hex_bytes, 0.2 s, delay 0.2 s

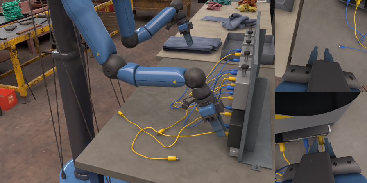R 281 605 841, 45 87 -18, -37 0 -93, 24. L 286 510 1584, 36 93 -11, -29 0 -96, 24. Base. Camera 681, -2 46 89, 100 4 0

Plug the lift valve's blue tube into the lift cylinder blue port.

7A780076D800800800BE37F188185386A80D6F9BE4800800800
